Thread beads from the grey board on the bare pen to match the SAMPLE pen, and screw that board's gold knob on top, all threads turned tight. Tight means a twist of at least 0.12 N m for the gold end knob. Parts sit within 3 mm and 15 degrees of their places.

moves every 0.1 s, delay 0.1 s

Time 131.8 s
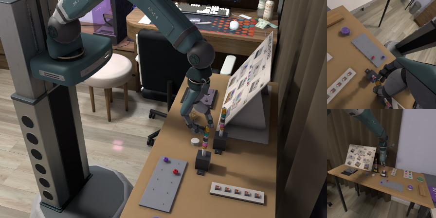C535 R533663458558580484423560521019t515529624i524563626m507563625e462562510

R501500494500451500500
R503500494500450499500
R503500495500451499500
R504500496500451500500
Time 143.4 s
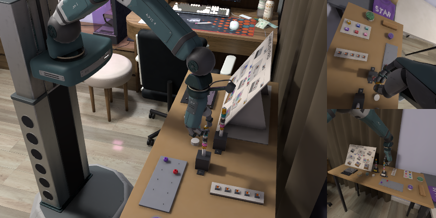C535 R533663457540580545446560441010t516533624i523553624m507561625e463566504

R505500499500451500500
R505500499500451500500
R505500500500454500500
R503500501500472500500
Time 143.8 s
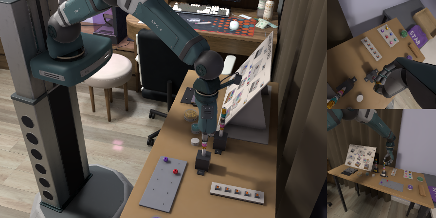C535 R534663457500580560501560420011t516533624i523555624m507561625e466573501

R501500501500490500500
hold
hold
R498500500t499498501i501500502m499501501
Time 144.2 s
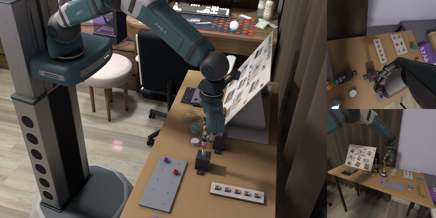C535 R534663457484580558521560423011t516532624i523555624m507562625e467575501

R496500500500501499500
Ri500498501
Ri500495500
R500501500500500500500t501507499i499497499m500496499
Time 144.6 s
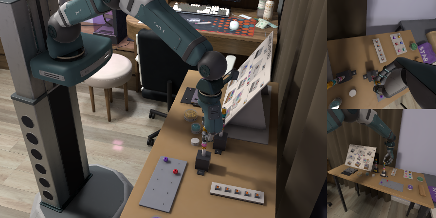C535 R533663457485580558521560423014t515530625i524555626m506563626e467574501

Rt501515496i498494497m500492497
Rt502521493i498492496m500489496
R499500500500504500500t501513496i499494498m500495498
R498500500500521500500t501513495i498493497m500494497
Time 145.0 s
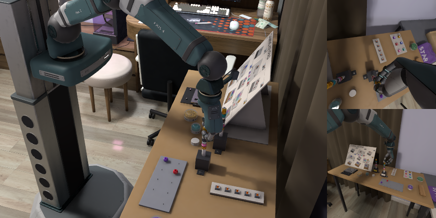C535 R534663457485580558521560423008t515534624i524554625m506560625e467574501

R496501500500539500500t501515495i498493497m500492497
R495501500500547500500t502518494i498493497m500492497
R495501502501549500500t503516495i499495498
R496501503501549500500t505518494m499491496
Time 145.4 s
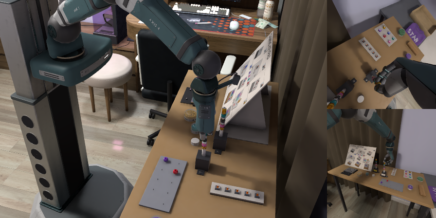C535 R533663457515580558482560422006t513534624i523550624m507560625e464570502

R497501504501549500500t507521493m498489495
R497501505501549501500t505521492i499495498m498489495
R497502506501549501500
R499502507501549500500i498495498m500488495
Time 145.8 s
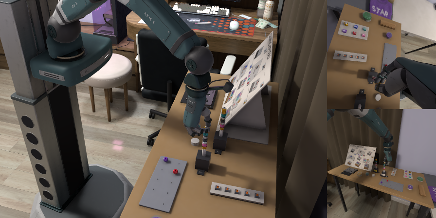C535 R533662457550580533434560455004t514536624i523548623m506561625e461564506

R500502507500549500500
R501503507501549501500
R503503507501546501500t504516494i500501500m499490496
R503503505500529500500t503512496i501502501m499492497
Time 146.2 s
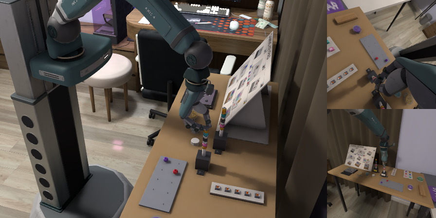C535 R532662458560580496421561504002t513536623i521544622m507561625e461562509

hold
hold
hold
Rt501506498m500496499
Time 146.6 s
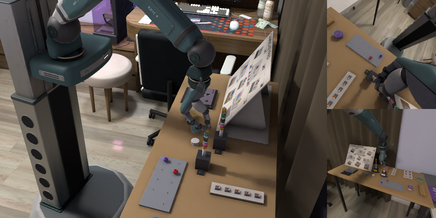C535 R532662458555580476427560532002t515536623i522547623m507560624e462562510

Rt500501500m500501500
Rt500498500i500502500m500502500
Rt500496500i500505500m500505500
hold
Rm500501500
Rm500498500
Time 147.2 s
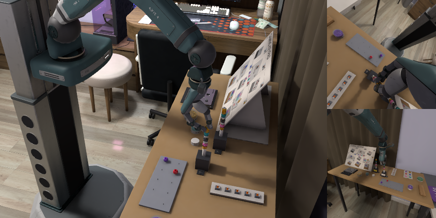C535 R533663458555580476427560532010t515532624i522551623m507564624e462562510

hold
R500500499500489500500
R499500496500469500500
R499500494500456500500t500501500
R500500494500452500500
